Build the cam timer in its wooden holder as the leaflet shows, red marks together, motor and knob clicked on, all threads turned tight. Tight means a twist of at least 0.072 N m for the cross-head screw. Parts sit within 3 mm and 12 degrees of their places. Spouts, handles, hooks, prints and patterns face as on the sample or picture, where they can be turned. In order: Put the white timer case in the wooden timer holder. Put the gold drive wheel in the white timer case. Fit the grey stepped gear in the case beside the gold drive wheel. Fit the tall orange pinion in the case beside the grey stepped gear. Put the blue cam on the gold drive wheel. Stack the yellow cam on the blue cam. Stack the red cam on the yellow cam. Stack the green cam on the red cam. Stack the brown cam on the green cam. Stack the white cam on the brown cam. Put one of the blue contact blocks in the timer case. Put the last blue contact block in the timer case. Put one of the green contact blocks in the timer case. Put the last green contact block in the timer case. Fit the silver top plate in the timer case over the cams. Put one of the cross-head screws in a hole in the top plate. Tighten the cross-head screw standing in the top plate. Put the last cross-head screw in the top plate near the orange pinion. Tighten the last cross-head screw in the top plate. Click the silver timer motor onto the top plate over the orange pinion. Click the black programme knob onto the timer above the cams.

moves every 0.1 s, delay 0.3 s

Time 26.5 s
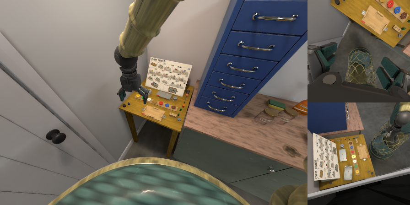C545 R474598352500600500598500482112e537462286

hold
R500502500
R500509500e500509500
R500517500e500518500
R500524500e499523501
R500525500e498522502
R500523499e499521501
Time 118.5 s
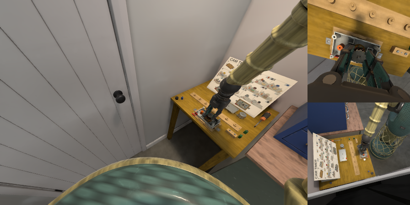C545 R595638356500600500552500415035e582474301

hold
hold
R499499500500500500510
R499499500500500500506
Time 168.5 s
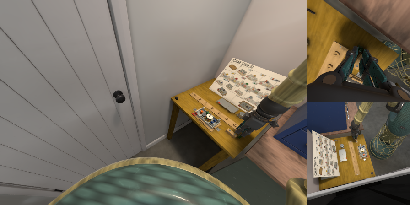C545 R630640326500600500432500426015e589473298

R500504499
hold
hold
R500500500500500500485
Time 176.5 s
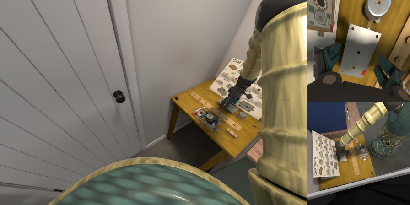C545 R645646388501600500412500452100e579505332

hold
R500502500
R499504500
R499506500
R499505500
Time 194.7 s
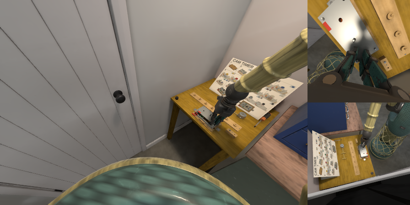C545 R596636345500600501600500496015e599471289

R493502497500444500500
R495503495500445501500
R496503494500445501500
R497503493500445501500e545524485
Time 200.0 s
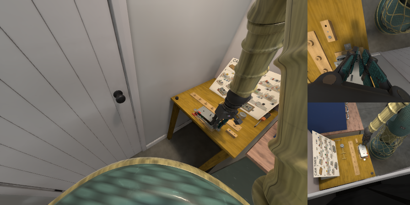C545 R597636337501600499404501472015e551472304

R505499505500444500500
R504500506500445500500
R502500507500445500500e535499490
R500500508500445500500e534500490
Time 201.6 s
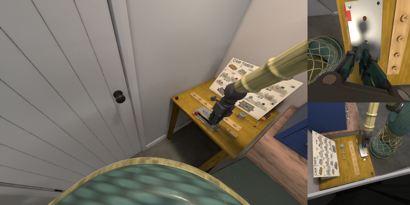C545 R595636345500600501593500538015e611475285

R497501493500444500500
R498501493500446500500
R499500494500454500500
R500500495500465500500
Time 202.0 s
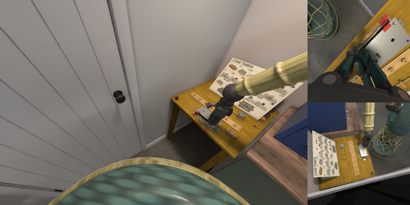C545 R593636342500600500524500597015e629483278

R500500497499480500500e516511494
R500500499
hold
hold
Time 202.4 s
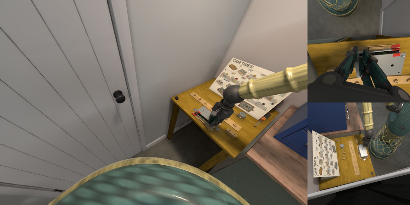C545 R593636340501600501473500596015e639489274

R499500500500500500494
hold
hold
R500500500500501500497
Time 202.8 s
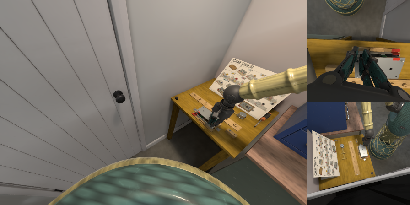C545 R593636340501600500471500596015e639490274

hold
R500500500500500500500
R500500500500502500500
R499500501500514500500
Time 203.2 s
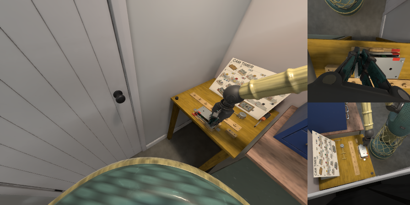C545 R593636340501600500471500596008e639490274

R499500503500528500500
R499500505500542500500
R500500506500551500500e467480513
R502500507500555500500e464480514
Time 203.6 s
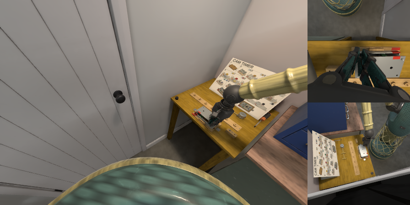C545 R592636341500600500492500600008e635487276

R504500506501556500500e460480515
R504500505501556500500e458481516
R505500505500555500500e459484515
R506500503500555499500e460487514
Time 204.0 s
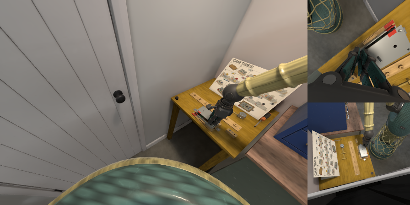C545 R593636344500600501566500575008e620479282

R507500502500556499500e461489513
R507500500500556500500e462490513
R507500499500555500500e464492512
R506500498500555499500e466493511
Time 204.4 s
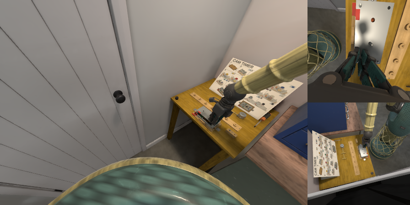C545 R595636345500600501599500512008e604473288

R506500496500555499500e467495511
R505500495500555500500
R504500494500555500500
R503499493500556499500
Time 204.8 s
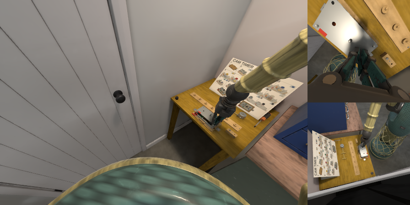C545 R598636344501600501575500434008e590470293

R501499493500556499500
R500500493499555499500
R498500493499555500500
R497500493499555500500
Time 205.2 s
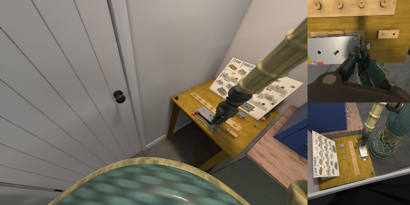C545 R600636341501600501501501400008e577469297

R496500494499555499500e461505512
R494500495499555499500e458507512
R494500496500554500500e455509513
R494500497499546500500e458510513
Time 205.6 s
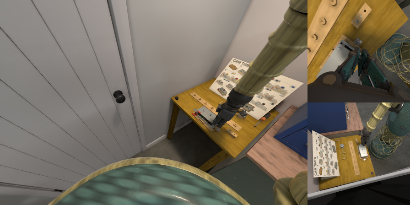C545 R598637338500600500427500432008e562470302

R495500498499536499507
R497500498499520500500
R498499499
R499500500
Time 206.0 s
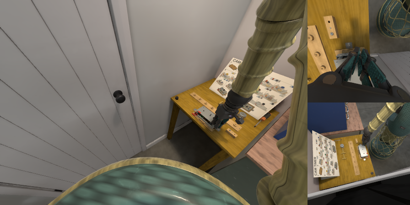C545 R596637337500600500400500499008e546474306

R500500500500497499500
R501499500500486499500
R503499500500472500500
R506499500500458501500
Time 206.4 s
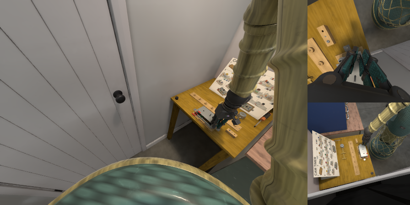C545 R595637337500600499400500510015e544475307

R506498502500449500500
R506498503500445500500
R504499504500445500500
R505500505500445500500
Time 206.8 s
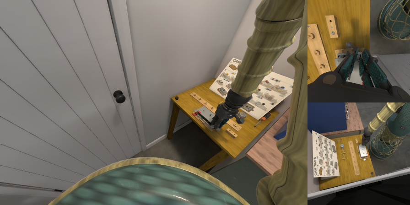C545 R597636337501600500407501462015e557471302

R504500507500444500500
R502500507500444500500e534499490
R499500507500445500500e533500490
R498500507500445500500e532501490
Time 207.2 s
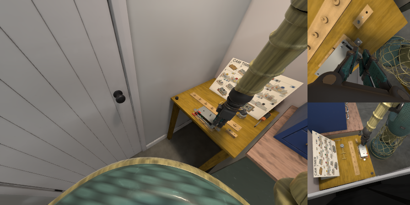C545 R599636339501600500466500406015e572469298

R497500506500445500500e531502490
R496499505500445499500e531503490
R494499505500445500500e531504490
R493500504500445500500e532505490
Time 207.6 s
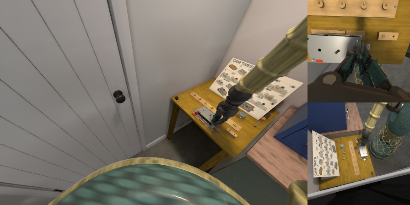C545 R599636343501600501556500417015e586469293

R494501502500445500500
R493500500500444500500
R492500499500444500500
R493501498500445500500
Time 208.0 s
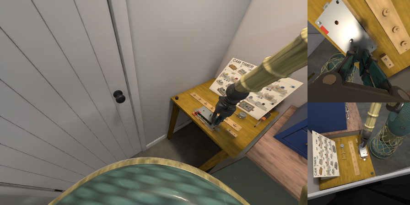C545 R597636345501600501597500476015e600472289

R494501497500445500500
R495501496500445500500e544519485
R495501494500445500500
R497501493500445500500
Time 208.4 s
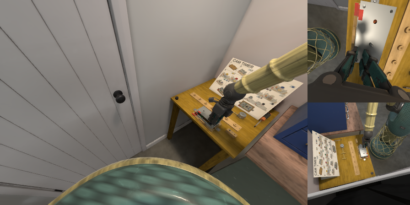C545 R594636344500600501583499556015e616477283

R499501493499446500500
R499500494499454500500
R500500495500465500500e526517489
R500500497500480500500e516511493
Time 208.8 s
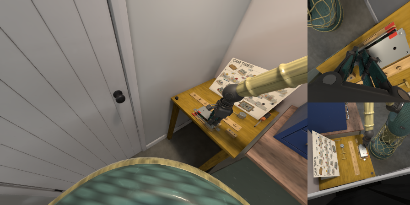C545 R593636341500600500504500600015e633486276

hold
R499500500500499500500
hold
R500500500500500500493
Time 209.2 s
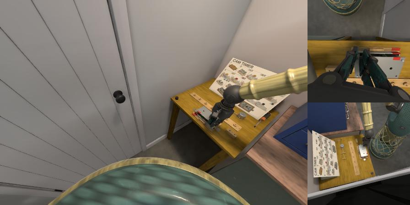C545 R593636340500600500471500596015e640490273

hold
hold
hold
R499500501500503500500
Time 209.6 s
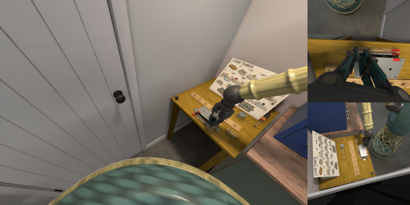C545 R593636340500600500471500596008e640490273

R498500502500514500500
R498500504500528500500
R499500506500542500500
R501500506500551500500e468481513
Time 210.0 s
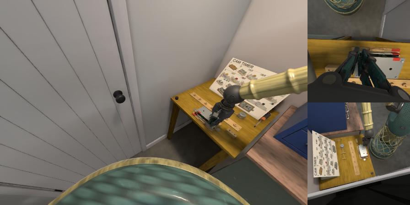C545 R592636341500600500479500598008e638489274

R502500507500555500500e465480514
R503500507501556500500e461480515
R504500506501555500500e459481515
R505500505500555500500e459484515
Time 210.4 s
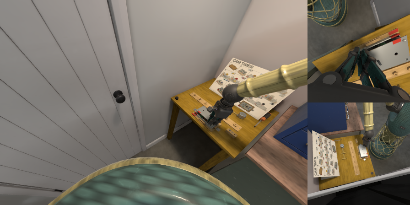C545 R593636342500600500539500592008e625481280

R506500505500556500500e459486514
R507500503501556500500e461488513
R508500502501555499500e462489513
R508500500500555499500
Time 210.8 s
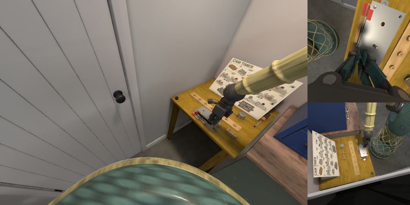C545 R595636344500600500597500523009e608474286

R508500498500556499500
R507500497501556499500
R506500496501556499500
R505500495500555499500
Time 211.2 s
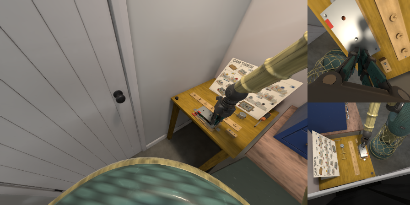C545 R598636344500600500588500452008e594471291

R503500493500555500500
R501500493500556500500e470499510
R500500492499556499500e467501511
R498500493499555499500e464502512
